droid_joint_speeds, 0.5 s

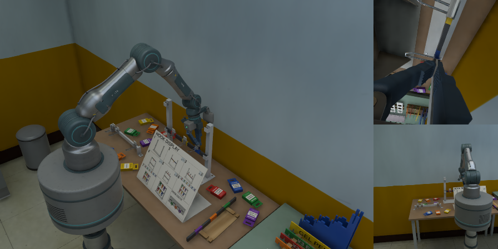R joints 25 50 95 -21 34 102, 553 -301 216, -4 -20 -98, 94 -33 3, 3. Torso joints 349. Base. Camera -685 -928 1240, 73 41 -55, 50 -87 1

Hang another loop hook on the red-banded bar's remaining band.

[0.00, 0.04, -0.01, -0.02, -0.03, 0.02, 1.00, 0.000, 0.000, 0.000, 0.000]
